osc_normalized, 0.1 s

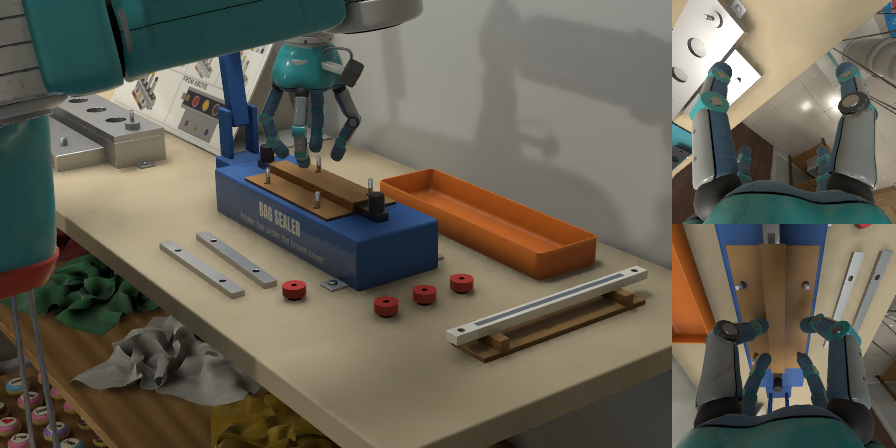R 485 -92 115, -2 0 -100, -64 77 1, 49, tips 0 -31 124, 32 0 123, 0 32 123, -31 0 123. L 339 336 191, 0 0 -100, 0 -100 0, 126, tips 0 73 123, 73 0 123, 0 -73 123, -73 0 123. Camera -275 -1090 495, 58 73 -35, 78 -63 -2

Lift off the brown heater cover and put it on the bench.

[0.016, 0.002, -0.040, 0.002, -0.003, 0.001, 0.21, 0.000, 0.000, 0.000, 0.000, 0.000, 0.000, 0.000, 0.000, 0.000, 0.000, 0.000, 0.000, 0.000, 0.000, 0.000, 0.000, 0.000, 0.000, -1.00, 0.000, 0.000, 0.000, 0.000, 0.000, 0.000, 0.000, 0.000, 0.000, 0.000, 0.000, 0.000]
